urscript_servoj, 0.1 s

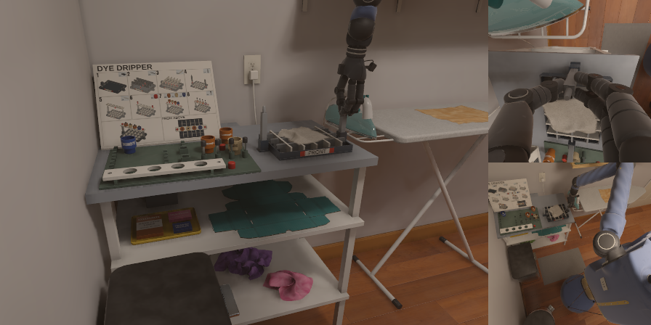R joints 68 135 -121 99 -37 2 -29, -120 -953 124, -1 -14 -99, 14 98 -14, 11, tips 0 -17 176, 15 16 179, -15 16 178. Torso joints 923. Base. Camera 619 -34 402, -34 -86 -39, -93 37 0
servoj([1.1882, 2.3604, -2.1108, 1.7194, -0.6536, 0.0393, -0.5052])
rq_move(237)
set_thumb([0.000, -0.017, 0.176])
set_index([0.015, 0.016, 0.179])
set_middle([-0.015, 0.016, 0.178])
set_torso([0.923])
set_base([0.000, 0.000, 0.0000])

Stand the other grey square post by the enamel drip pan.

servoj([1.1889, 2.3599, -2.1128, 1.7188, -0.6526, 0.0382, -0.5054])
rq_move(255)
set_thumb([0.000, -0.012, 0.174])
set_index([0.015, 0.010, 0.177])
set_middle([-0.015, 0.011, 0.176])
